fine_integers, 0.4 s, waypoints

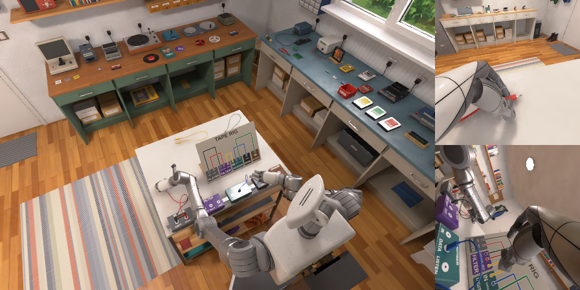R 483 -83 183, 73 33 -60, 18 76 63, 15, tips 16 29 123, 18 72 123, 7 47 80, -11 44 71. L 791 412 5, 50 3 -87, 5 -100 0, 0, tips 18 -39 122, 19 -60 123, 7 -47 75, -11 -44 67. Base. Camera -57 403 1408, 55 -26 -79, -45 -89 -2
48269,-8259,18300,5522,22455,7120,1472,1608,2887,12257,1759,7244,12345,652,4715,7970,-1060,4356,7082,79125,41218,455,-30190,-807,-8105,0,1786,-3934,12174,1908,-6048,12304,722,-4722,7511,-1062,-4352,6655,0,0,0

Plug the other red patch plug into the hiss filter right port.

48283,-8249,18296,5517,22457,7107,1467,1590,2806,12179,1730,7229,12349,622,4748,7911,-1064,4400,7030,79122,41219,3103,-30186,-802,-8108,0,1786,-4489,11982,2008,-5656,12108,725,-4722,7119,-1061,-4451,6262,-2,-21,0
